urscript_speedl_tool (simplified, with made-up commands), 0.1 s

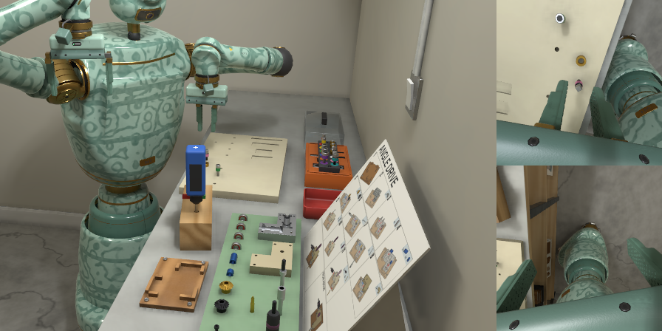R -366 319 1122, 0 100 0, -97 0 -23, 110. L -100 489 1377, 0 100 -1, -99 1 10, 28. Base. Camera 631, 2 40 92, 100 -4 0

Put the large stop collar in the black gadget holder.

right: speedl(in_tool([0.000, 0.000, 0.000, 0.00, 0.00, 0.00]), a=5)
right: rq_move(0)
left: speedl(in_tool([0.004, 0.001, 0.016, 0.00, 0.00, 0.00]), a=5)
left: rq_move(190)
set_base([0.000, 0.000, 0.00])
